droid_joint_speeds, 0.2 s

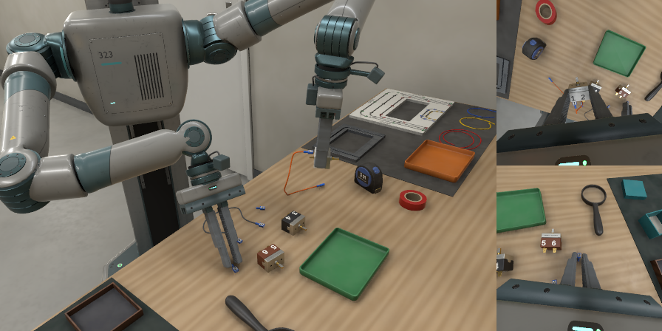R joints 72 2 -83 99 -139 91 76, 624 149 21, 52 14 -84, 26 -97 0, 13. L joints -38 124 34 113 -65 71 105, 514 384 162, -3 -6 -100, 91 -41 0, 44. Torso joints 636. Camera 1242 54 608, -84 19 -51, 25 97 -4

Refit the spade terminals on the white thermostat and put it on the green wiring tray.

[-0.02, 0.00, -0.02, -0.03, -0.02, -0.03, -0.01, 0.90, 0.00, 0.00, 0.00, 0.00, 0.00, 0.00, 0.00, 0.73, 0.000]
